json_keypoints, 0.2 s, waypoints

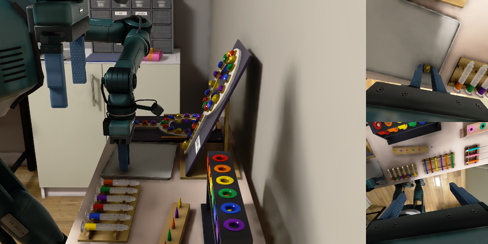R 301 -294 1122, 0 0 -100, 0 -100 0, 110. L 324 59 826, 0 0 -100, -1 -100 0, 22. Base. Camera 458 -885 1290, 1 94 -35, 100 -1 1
{"right": {"points": [300.8, -293.7, 1241.6, 300.8, -228.7, 1121.6, 300.8, -358.7, 1121.6]}, "left": {"points": [323.9, 59.7, 945.8, 324.0, 38.3, 825.9, 324.4, 80.3, 825.7]}, "base": [0.0, 0.0, 0.000]}

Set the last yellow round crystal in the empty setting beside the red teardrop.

{"right": {"points": [300.7, -293.6, 1241.7, 300.7, -228.6, 1121.7, 300.6, -358.6, 1121.7]}, "left": {"points": [323.8, 59.8, 943.8, 324.0, 38.3, 823.9, 324.4, 80.3, 823.7]}, "base": [-0.1, 0.0, 0.000]}
